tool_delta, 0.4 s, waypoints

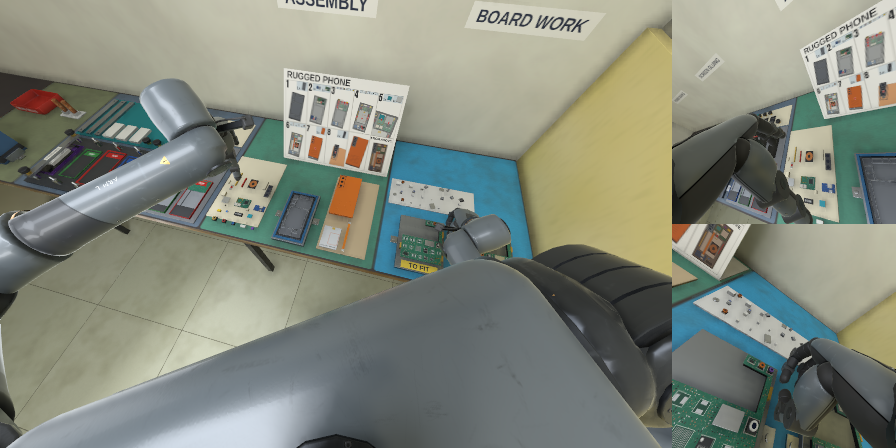R 358 635 318, 0 100 0, 40 0 91, 0, tips 17 34 107, 25 58 109, 6 44 73, -13 40 65. L -253 407 409, 0 100 0, 34 0 -94, 96, tips 17 13 122, 29 -106 123, 6 -107 125, -18 -107 121. Base. Camera 676, 0 88 48, 100 0 0

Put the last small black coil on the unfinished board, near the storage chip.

R478594504500501498503t500498500i500503500m500500503r500500502 L500500500 B500500500
